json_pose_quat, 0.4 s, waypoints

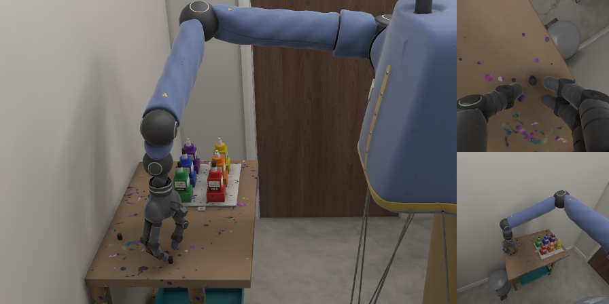R 719 165 48, 2 3 -100, 62 79 4, 29, tips 0 -27 177, 15 25 178, -15 24 178. Base. Camera 412 1325 946, 9 -88 -46, -100 -7 -6
{"arm": {"position": [0.719, 0.165, 0.048], "rotation": [0.003, 0.327, 0.945, 0.017], "gripper": 0.029, "thumb": [0.000, -0.027, 0.177], "index": [0.015, 0.025, 0.178], "middle": [-0.015, 0.024, 0.178]}, "base": [0.000, 0.000, 0.000]}

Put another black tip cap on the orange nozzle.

{"arm": {"position": [0.719, 0.165, 0.036], "rotation": [0.004, 0.327, 0.945, 0.018], "gripper": 0.020, "thumb": [0.000, -0.021, 0.176], "index": [0.015, 0.020, 0.178], "middle": [-0.015, 0.020, 0.178]}}
